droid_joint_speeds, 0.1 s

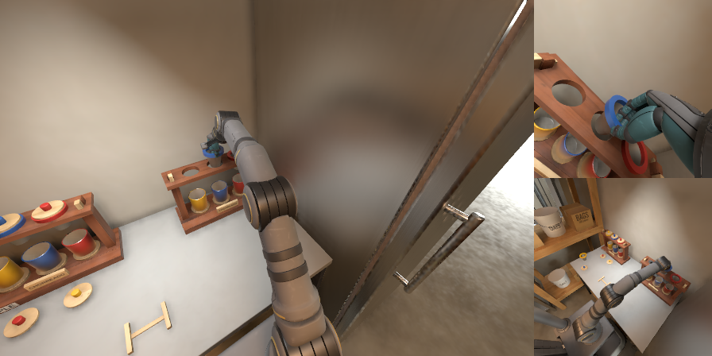R joints 13 37 3 54 9 44 -16, 678 -87 298, 16 -1 -99, 99 0 16, 6, tips 13 30 105, 20 50 105, 5 48 105. Torso joints 586. Base. Camera 12 112 710, 66 -42 -62, -54 -84 0

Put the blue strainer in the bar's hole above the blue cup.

[-0.03, 0.01, -0.01, 0.19, -0.03, -0.20, -0.01, 1.00, 0.000, 0.000, 0.000, 0.000, 0.000, 0.000, 0.000, 0.000, 0.000, 0.000, 0.000, 0.000, 0.00]
